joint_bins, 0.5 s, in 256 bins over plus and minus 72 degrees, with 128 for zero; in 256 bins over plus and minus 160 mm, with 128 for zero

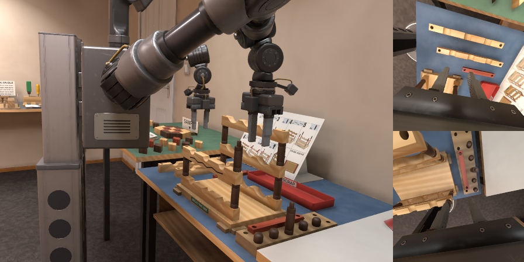R joints 135 43 -120 132 -71 26 -21, 406 -288 267, 1 0 -100, 27 -96 0, 44. L joints 122 34 -110 139 -69 16 119, 378 219 210, 0 0 -100, 96 27 0, 44. Torso joints 664. Base. Camera 44 -1050 439, 24 95 -19, 97 -24 5

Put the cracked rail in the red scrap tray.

123 122 133 144 136 121 151 102 128 128 128 128 128 128 128 101 128 128 128 128
